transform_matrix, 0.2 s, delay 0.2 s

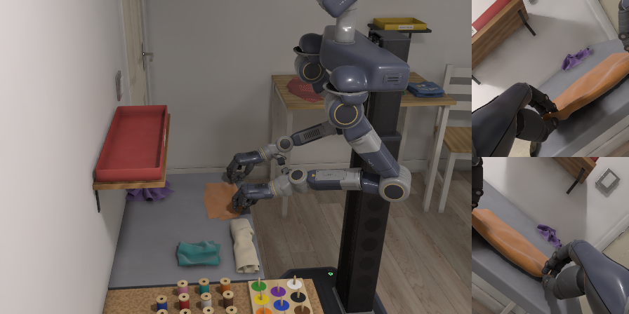R 365 -136 23, 49 6 -87, 86 12 50, 0, tips 16 42 123, 24 55 125, 6 53 124, -10 43 56, -22 42 51. L 366 69 24, 49 -7 -87, -86 13 -50, 0, tips 17 -43 122, 25 -56 125, 5 -52 124, -10 -43 56, -22 -42 51. Base. Camera 524 1514 942, -9 -89 -44, -100 10 0
right matrix: -0.135 0.860 0.493 0.365 0.991 0.119 0.063 -0.136 -0.004 0.497 -0.868 0.023; gripper: 0.000; thumb: 0.016 0.042 0.123; index: 0.024 0.055 0.125; middle: 0.006 0.053 0.124; ring: -0.010 0.043 0.056; little: -0.022 0.042 0.051
left matrix: -0.143 -0.859 0.492 0.366 -0.990 0.126 -0.068 0.069 -0.004 -0.497 -0.868 0.024; gripper: 0.000; thumb: 0.017 -0.043 0.122; index: 0.025 -0.056 0.125; middle: 0.005 -0.052 0.124; ring: -0.010 -0.043 0.056; little: -0.022 -0.042 0.051
base: 0.000 0.000 0.000

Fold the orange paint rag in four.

right matrix: -0.134 0.859 0.495 0.363 0.991 0.118 0.064 -0.136 -0.003 0.499 -0.867 0.022; thumb: 0.017 0.057 0.117; index: 0.022 0.045 0.121; middle: 0.005 0.045 0.120; little: -0.021 0.042 0.052
left matrix: -0.144 -0.857 0.495 0.364 -0.990 0.125 -0.071 0.069 -0.001 -0.500 -0.866 0.022; thumb: 0.018 -0.061 0.114; index: 0.021 -0.043 0.120; middle: 0.005 -0.045 0.120; little: -0.021 -0.041 0.052
